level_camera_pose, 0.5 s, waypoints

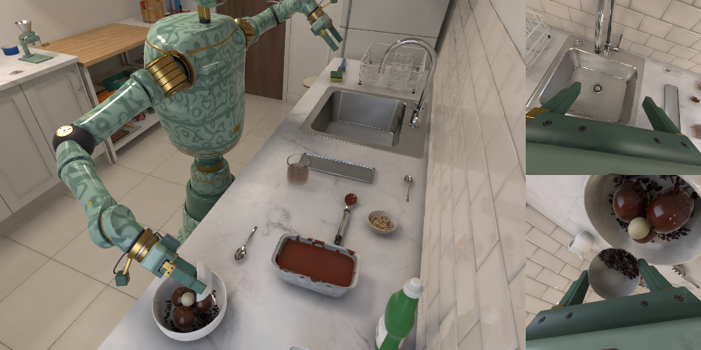R -135 604 402, 80 55 -24, -22 64 74, 84. L 300 386 1347, 67 70 -23, -33 0 -95, 110. Base. Camera 716, 0 62 79, 100 0 0
R466651350580555476478564574084 L575597587567570477467500405110 B500500500

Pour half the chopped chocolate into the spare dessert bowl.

R469651351559576473459558571079 L575596587
